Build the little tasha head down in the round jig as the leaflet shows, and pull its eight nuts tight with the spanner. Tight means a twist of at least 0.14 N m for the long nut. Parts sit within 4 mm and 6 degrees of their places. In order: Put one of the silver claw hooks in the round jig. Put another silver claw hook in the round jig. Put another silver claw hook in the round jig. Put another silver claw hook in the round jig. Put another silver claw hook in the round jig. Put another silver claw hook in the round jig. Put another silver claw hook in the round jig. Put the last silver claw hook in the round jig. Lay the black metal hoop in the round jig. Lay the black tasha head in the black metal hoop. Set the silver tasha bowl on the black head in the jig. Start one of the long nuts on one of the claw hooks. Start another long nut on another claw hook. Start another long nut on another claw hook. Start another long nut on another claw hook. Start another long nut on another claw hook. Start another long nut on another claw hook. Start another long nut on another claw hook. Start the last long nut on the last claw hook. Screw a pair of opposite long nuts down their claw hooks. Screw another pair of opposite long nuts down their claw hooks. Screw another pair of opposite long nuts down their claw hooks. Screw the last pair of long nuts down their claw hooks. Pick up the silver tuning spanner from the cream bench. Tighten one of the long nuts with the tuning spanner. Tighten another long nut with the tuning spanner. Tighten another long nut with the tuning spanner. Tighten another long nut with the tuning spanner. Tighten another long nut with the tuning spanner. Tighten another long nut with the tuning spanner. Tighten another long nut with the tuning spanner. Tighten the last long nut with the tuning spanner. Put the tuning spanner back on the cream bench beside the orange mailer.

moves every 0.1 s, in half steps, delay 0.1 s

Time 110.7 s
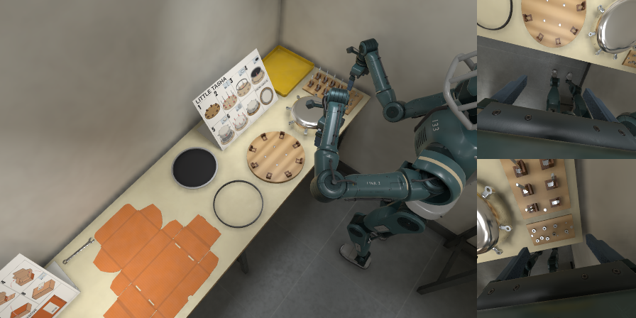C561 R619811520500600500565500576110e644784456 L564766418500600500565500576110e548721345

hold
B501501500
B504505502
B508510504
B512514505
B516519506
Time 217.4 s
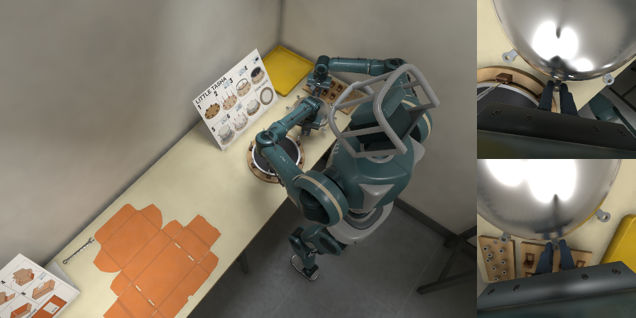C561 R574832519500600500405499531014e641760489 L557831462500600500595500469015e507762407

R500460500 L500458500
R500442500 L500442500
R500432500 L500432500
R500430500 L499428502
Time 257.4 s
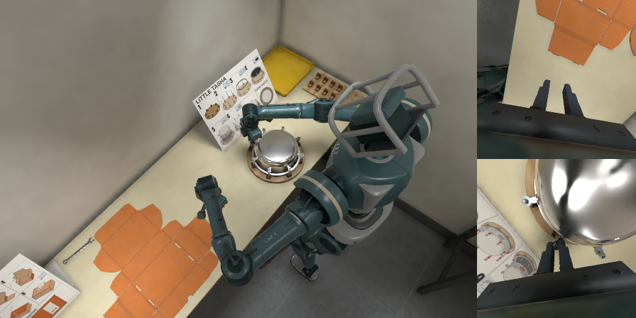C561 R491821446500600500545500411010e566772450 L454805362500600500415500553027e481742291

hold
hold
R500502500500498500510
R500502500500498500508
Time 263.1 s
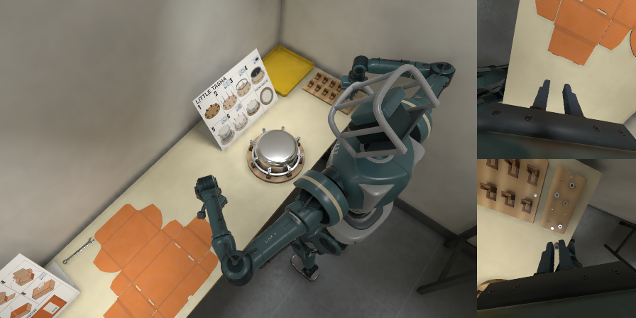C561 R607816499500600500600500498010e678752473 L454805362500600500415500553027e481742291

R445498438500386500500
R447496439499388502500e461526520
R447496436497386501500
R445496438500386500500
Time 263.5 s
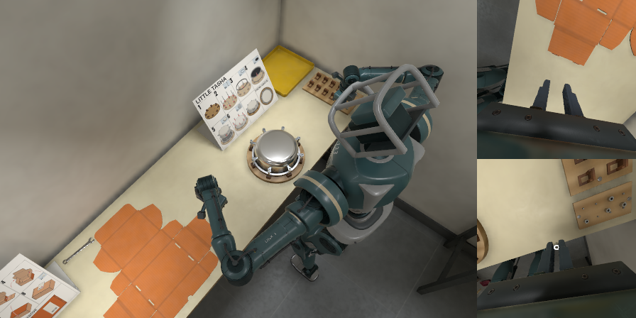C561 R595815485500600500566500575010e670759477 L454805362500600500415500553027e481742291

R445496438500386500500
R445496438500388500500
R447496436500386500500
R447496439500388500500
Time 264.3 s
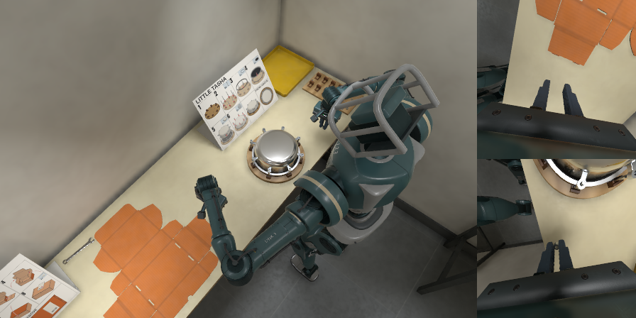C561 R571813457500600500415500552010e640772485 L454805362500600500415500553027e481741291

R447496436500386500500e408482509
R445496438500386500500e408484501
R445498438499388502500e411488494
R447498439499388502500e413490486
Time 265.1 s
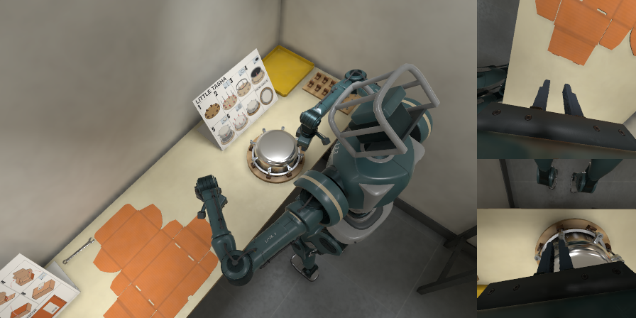C561 R547812428500600500464500407010e600767482 L454805362500600500415500553027e481741291

R445500438497388501500
R451504444497398501500
R459510454500414500500
R475520472500446500500
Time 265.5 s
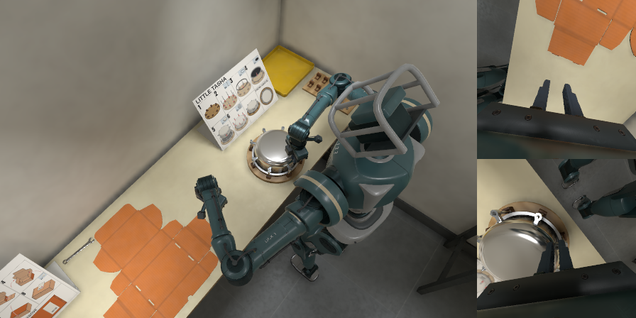C561 R536813415500600500545500411010e583763474 L454805362500600500415500553027e481741291

R491526489499478502500
R498520496
hold
R500500500500500500500
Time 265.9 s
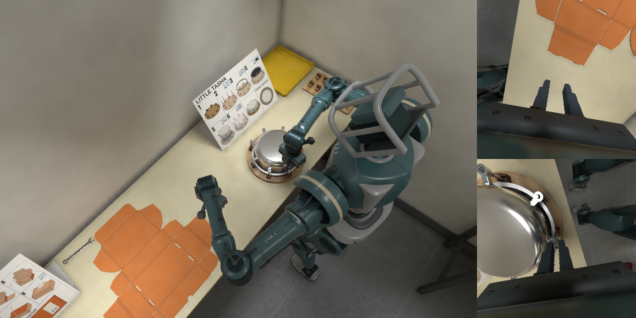C561 R532817411499600500566500424010e579763470 L454805362500600500415500553027e481741291

hold
hold
R502506501
R503512499501500498500
R503514499
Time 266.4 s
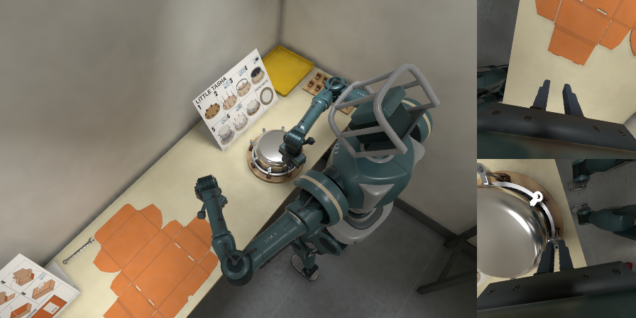C561 R532818411499600500566500425010e579764471 L454805362500600500415500553027e481741291

R500512500500508500500
R500508500500550500500
R503508499500594500500
R501508498500614500500
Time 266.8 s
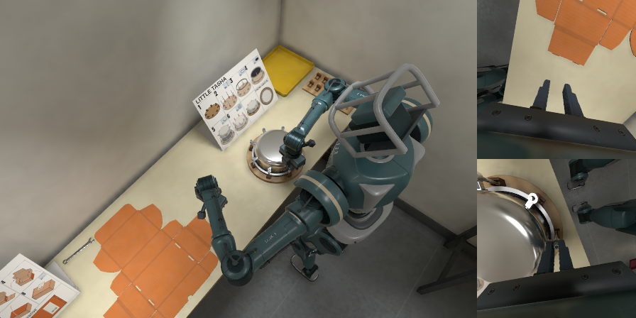C561 R533819411500600500553500415010e580765470 L454805362500600500415500553027e481741291

R501508498502618501500
R501508498501618498500
R501508498500618500500
R499506497500618500500e504524491
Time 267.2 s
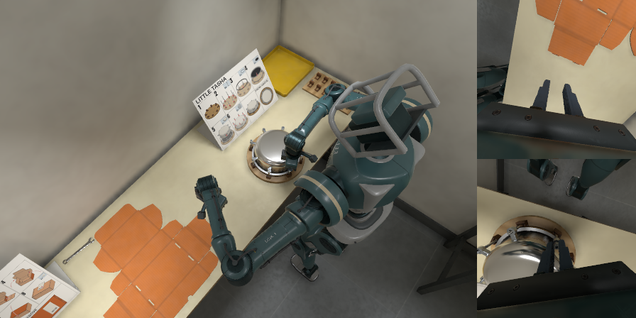C561 R533819410500600500469500405010e581772468 L454805362500600500415500553027e481741291

R499506497500620500500e501516491
R498506499500618500500e498500499
R498506499500618500500
R497506501500618500500e498500499
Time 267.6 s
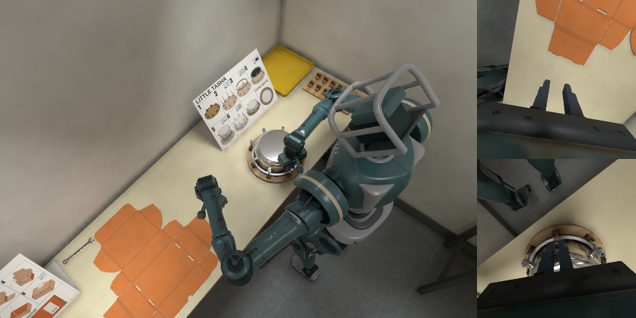C561 R532819410499600500406499465010e581775467 L454805362500600500415500553027e481742291

R497506501500618500500
R499506502500618500500e500498500
R499506502500618500500
R498506503500620500500e500498500
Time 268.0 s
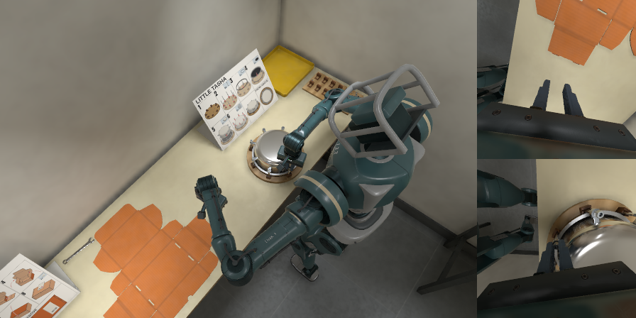C561 R532820410499600501414499551010e581775466 L454805362500600500415500553027e481741291

R499504502500620500500e500502500
R499504502500618500500e501498503
R501504503500618500500e504504501
R499504504500618500500e503500502
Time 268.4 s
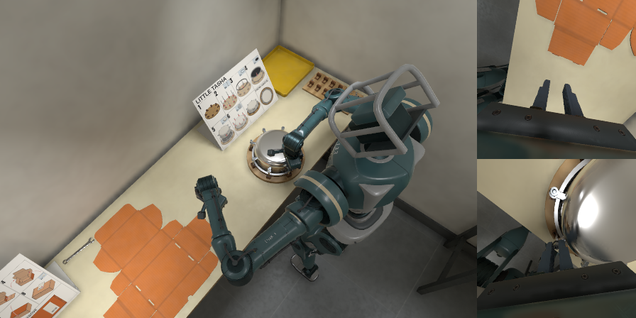C561 R531820410500600501486499599010e581775466 L454805362500600500415500553027e481742291

R501504503502618501500e504506501
R502504504502618501500e503502502
R502504504499618502500e504498505
R502504504500618500500e502496504
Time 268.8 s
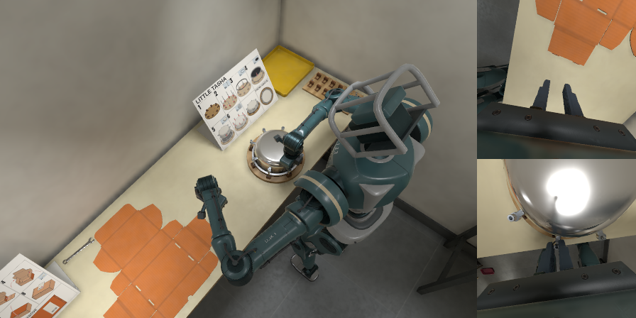C561 R532820411500600501568500573010e582775466 L454805362500600500415500553027e481741291

R503504502500618500500
R503504502502618501500
R503504502502610501500e509532487
R502504501500568500500
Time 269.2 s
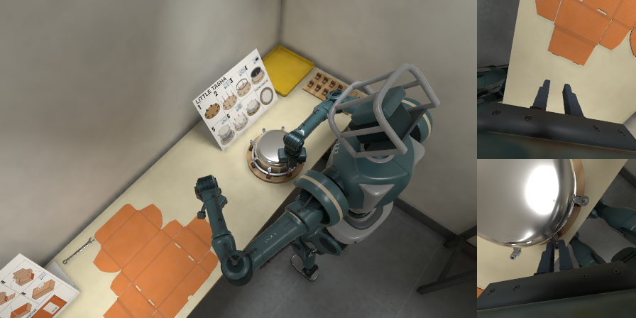C561 R532820411499600500600501492010e583779465 L454805362500600500415500553027e481741291

R502502501500526500500
hold
hold
R502504501501500498510
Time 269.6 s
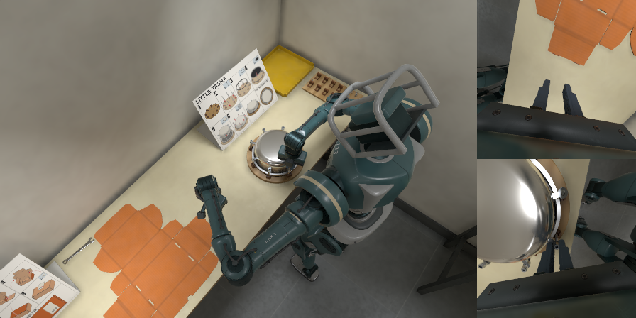C561 R532820411499600500593501463010e584781465 L454805362500600500415500553027e481742291

R499502502501500498508
hold
R500500500
hold
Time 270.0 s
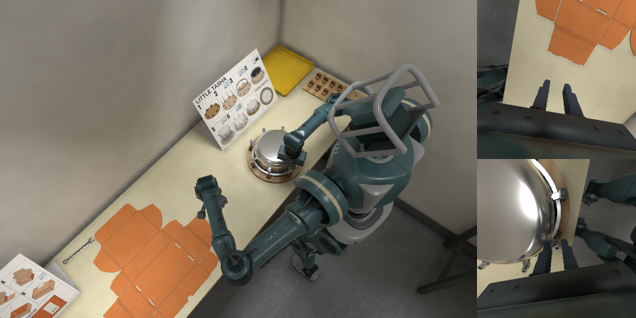C561 R532820411500600501593500463020e583781464 L454805362500600500415500553027e481742291

hold
hold
hold
hold
R504482505
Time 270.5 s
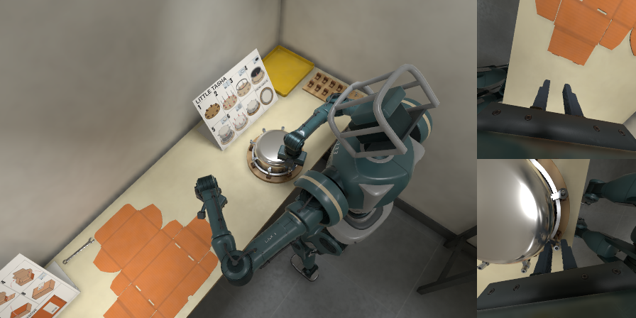C561 R532820411500600501593500463018e584781464 L454805362500600500415500553027e481742291

R513468513500502500500
R536476540500504500500
R560492569500508500500
R575500583500510500500e596496561
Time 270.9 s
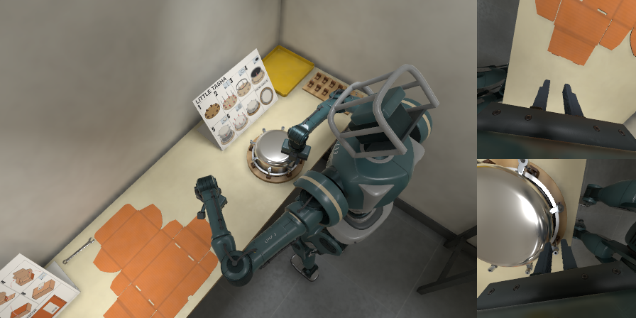C561 R538815418500600501592500461018e587780468 L454805362500600500415500553027e481742291

R579502588500508500500e610488558
R579500588498508499500e617484551
R580500586498510499500
R579502588501510498500
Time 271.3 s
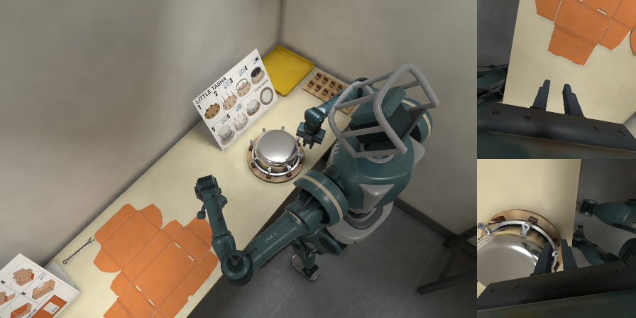C561 R555816437499600500589501454018e611778481 L454805362500600500415500553027e481741291

R580504589501508498500
R579508588500508500500
R579512588500510500500
R579514588499510497500
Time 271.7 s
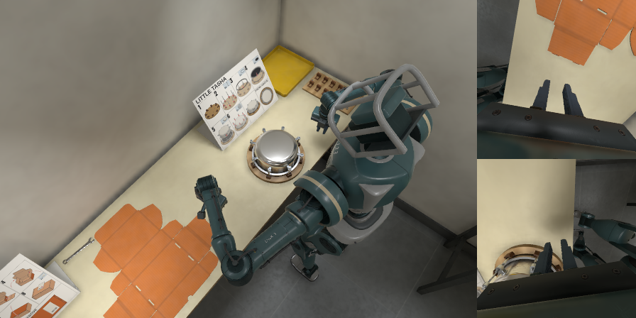C561 R573817457499600500586501448018e639772485 L454805362500600500415500553027e481742291

R577512590499510497500
R577512590500510500500
R579512588500508500500
R579512588500508500500
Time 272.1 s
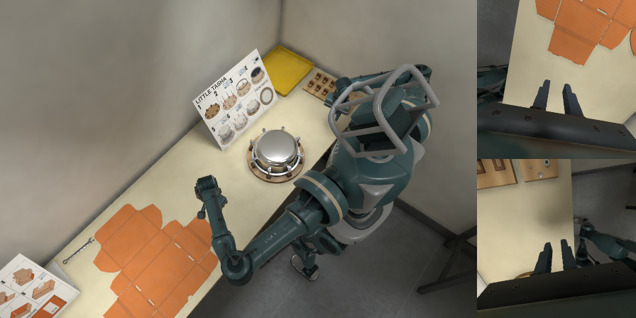C561 R590820477500600499581500442018e663761481 L454805362500600500415500553027e481742291

R577514587500510500500
R571520581500510500500
R566528575501508498500
R547544555
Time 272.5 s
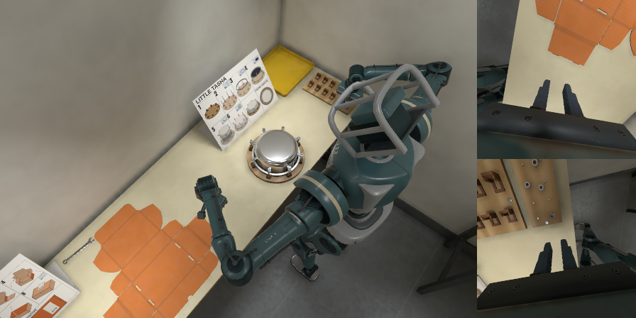C561 R606824496499600499577500436018e676752475 L454805362500600500415500553027e481742291

R530556534500504500500
R512550515
R502536504
R500520500
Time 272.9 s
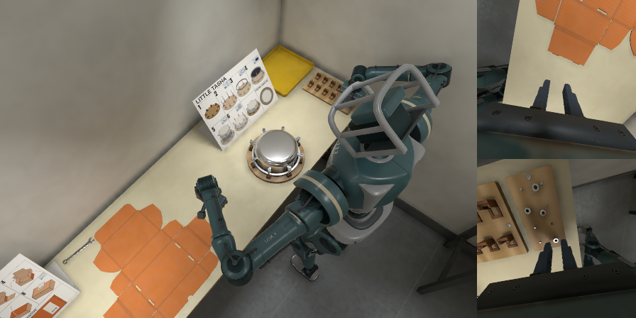C561 R612834503500600499576499435018e677753474 L454805362500600500415500553027e481742291

hold
hold
hold
R500508500
R500516500e495500504
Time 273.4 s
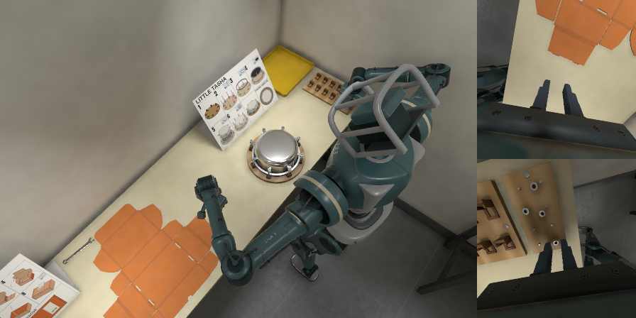C561 R612836503500600499576500435018e677754474 L454805362500600500415500553027e481742291

R499520502503500499500
R499516502
R498510499
R500502500500500500482
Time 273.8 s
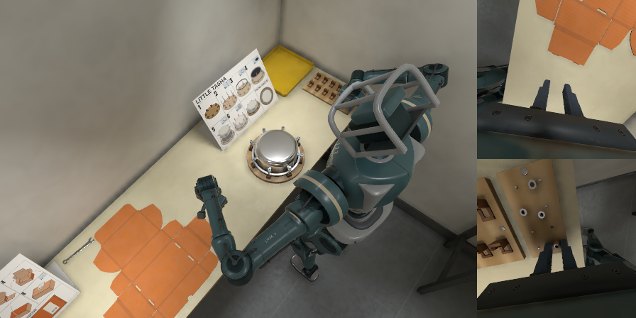C561 R612840503500600500576500435018e676755475 L454805362500600500415500553027e481741291

hold
hold
hold
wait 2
R500480500
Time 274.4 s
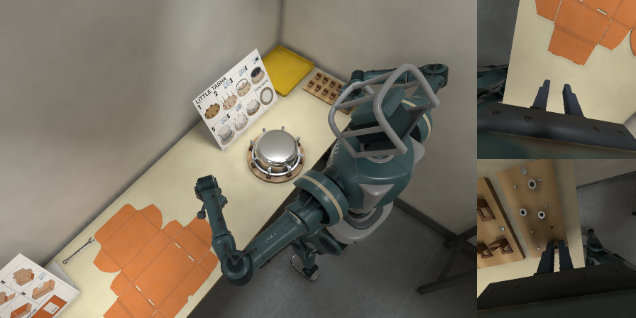C561 R612840503500600500576500435010e675755475 L454805362500600500415500553027e481741291

R500456500
R498430499500498500500
R492412497500490500500
R473418490498462499500
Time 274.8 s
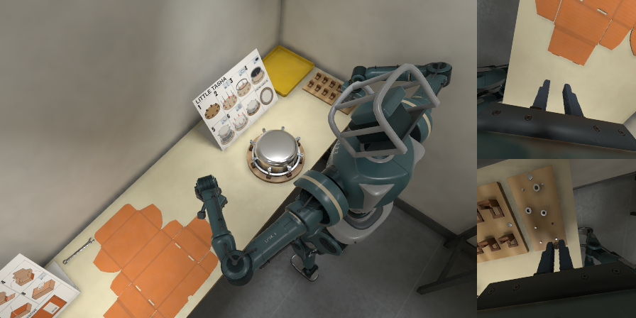C561 R612831503500600501576500435010e678751474 L454805362500600500415500553027e481741291

R452436482498430499500
R435464479498408499500
R426484475498396499500
R422494473500390500500e442526533
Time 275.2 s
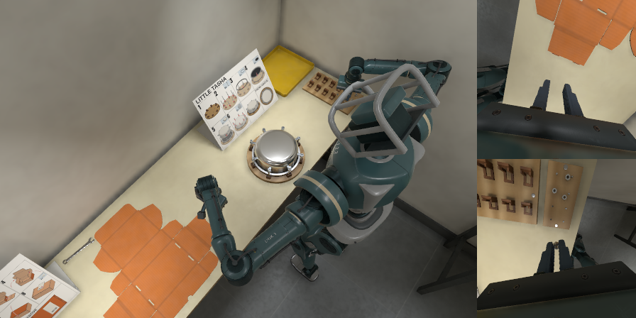C561 R603817499500600500597500477010e674752476 L454805362500600500415500553027e481741291

R422496473499390502500
R422494473499390502500
R425496472500390500500
R425496472500390500500
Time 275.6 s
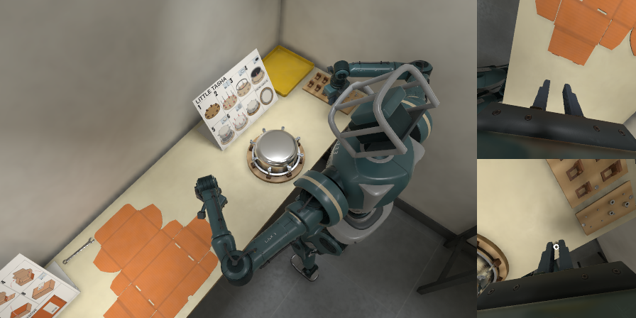C561 R585815493500600500581500558010e660758483 L454805362500600500415500553027e481742291

R424494474500390500500
R424494474500390500500
R422496473500388500500e421506515
R422494473500390500500e425498512
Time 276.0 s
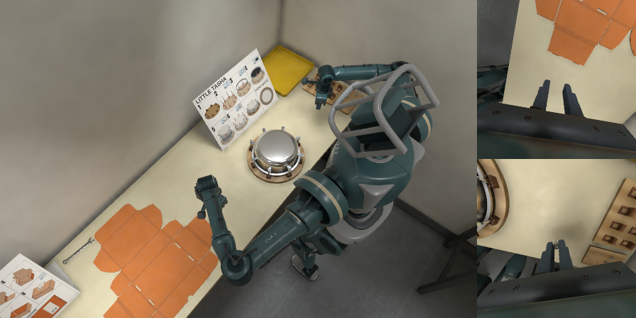C561 R568814487500600500510500600010e644763488 L454805362500600500415500553027e481742291

R424494474500390500500e422496509
R424496474500388500500e421496503
R422496473500388500500e422496499
R422496473500388500500e421490496
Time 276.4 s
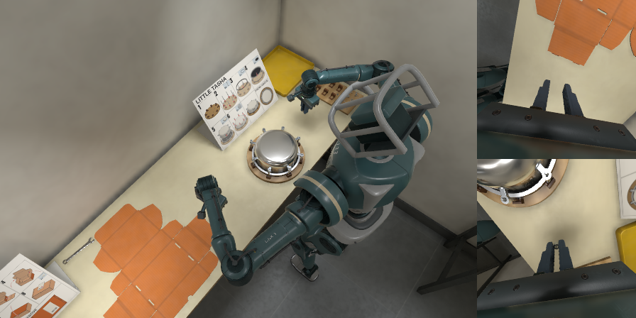C561 R551813481500600500432500573010e626762489 L454805362500600500415500553027e481741291

R423498471499390502500
R425498472499390502500
R422498473500388500500
R422498473500390500500
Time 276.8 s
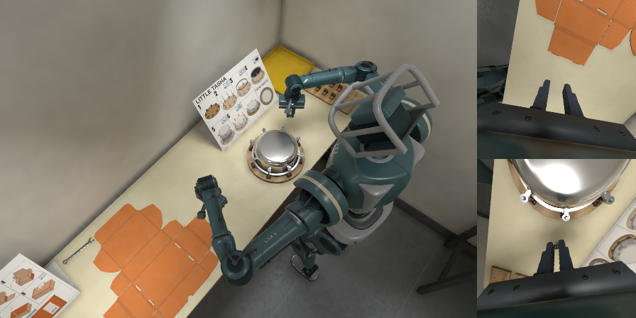C561 R534812474500600500400500496010e609760487 L454805362500600500415500553027e481742291

R424500474499390502500
R424500474499388502500
R424500474501392503500
R433506475502404501500
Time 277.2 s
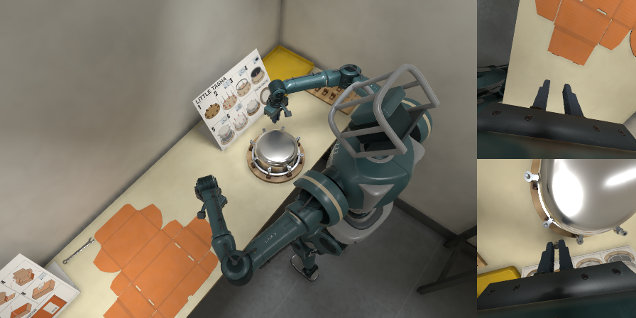C561 R517812468500600500437500422010e591758481 L454805362500600500415500553027e481742291

R447514479500420500500e448490466
R469524489499452502500
R489528498501484503500
R499520502
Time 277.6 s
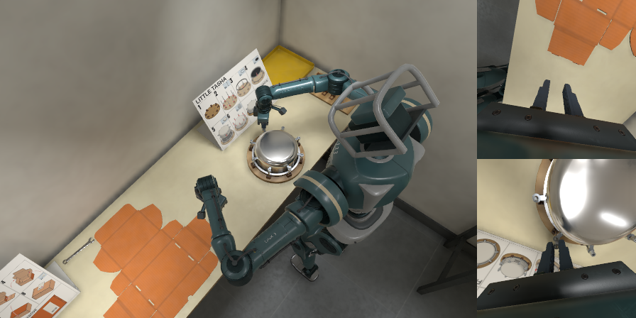C561 R505815463500600500490500401010e580756474 L454805362500600500415500553027e481741291

R500506500500500500500
hold
hold
R502508501
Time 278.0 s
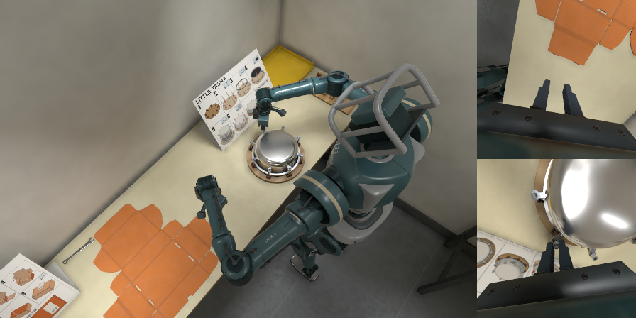C561 R505818463499600500491500400010e580758473 L454805362500600500415500553027e481741291

R503514502
R502516501
R500512500500506500500
R500506500500548500500
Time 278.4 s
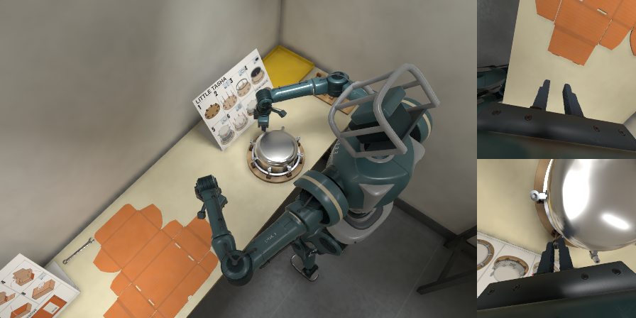C561 R505820464499600500491500400010e580759473 L454805362500600500415500553027e481741291

R500506500500594500500
R502506501498612499500
R502506501498618499500e501508498
R502506501501618498500
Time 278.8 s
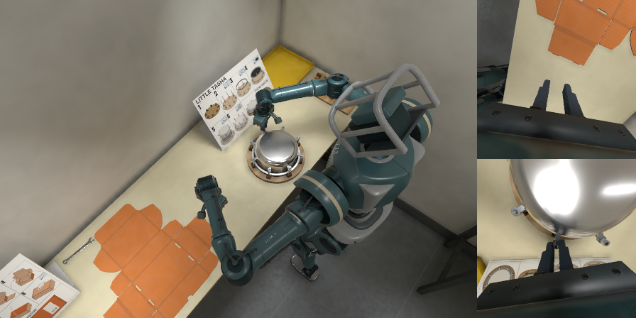C561 R505820464499600500438500421010e581761472 L454805362500600500415500553027e481741291

R501506498501618498500
R501506498500618500500
R503506499500618500500
R502506501500618500500e499510497
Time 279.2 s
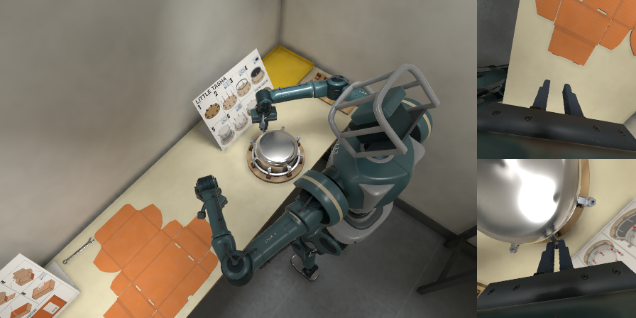C561 R505820464499600500400499499010e581763472 L454805362500600500415500553027e481741291

R500506500500618500500
R501504498500618500500
R501504498500618500500
R500504500500618500500
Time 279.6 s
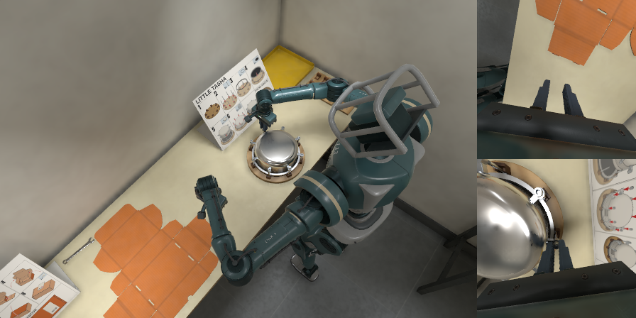C561 R505820464499600501436499577010e581765471 L454805362500600500415500553027e481741291

R500504500500618500500e499512494
R500504500500618500500
R500504500500618500500
R500504500500618500500
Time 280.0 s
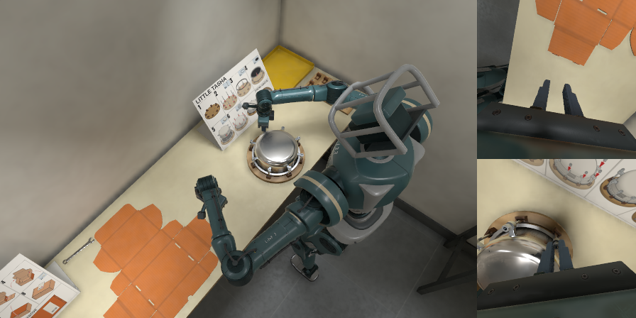C561 R505820464500600500520500598010e581768470 L454805362500600500415500553027e481742291

R500504500500616500500
R500504500500618500500e500512493
R500502500500618500500
R500502500502618501500
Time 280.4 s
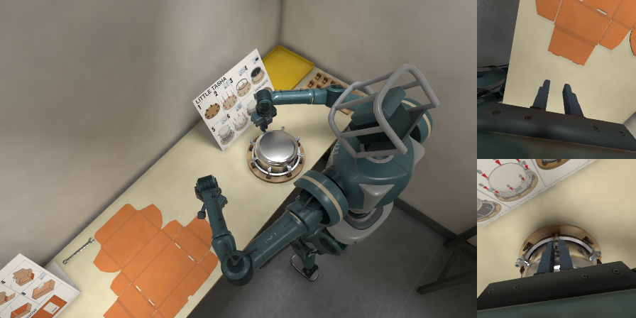C561 R505820464500600500589500545010e581772468 L454805362500600500415500553027e481742291

R500502500502618501500
R499502502500618500500
R499502502500618500500
R499502502502618501500e497516486
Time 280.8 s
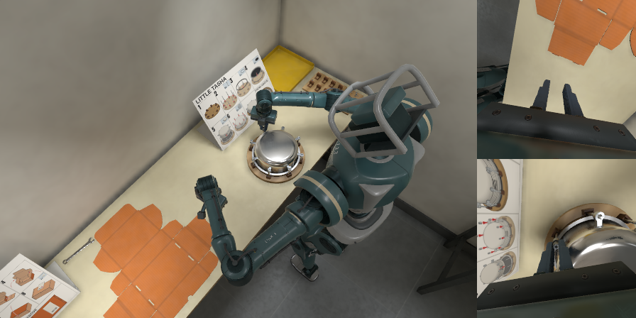C561 R505820464500600500591500459010e580776465 L454805362500600500415500553027e481742291

R500502500502608501500
R500502500500566500500
R500502500500524500500
hold
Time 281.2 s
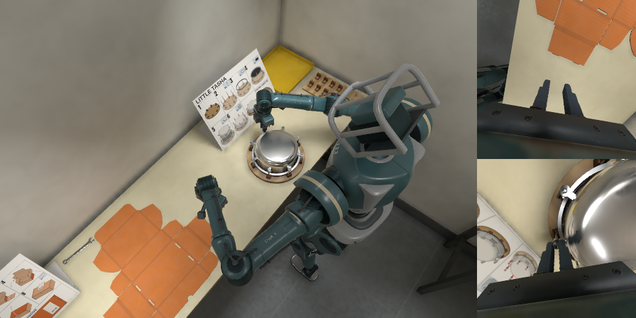C561 R505821464500600500541500409010e580779462 L454805362500600500415500553027e481741291

hold
R500502500500498500510
R500502500500498500508
hold
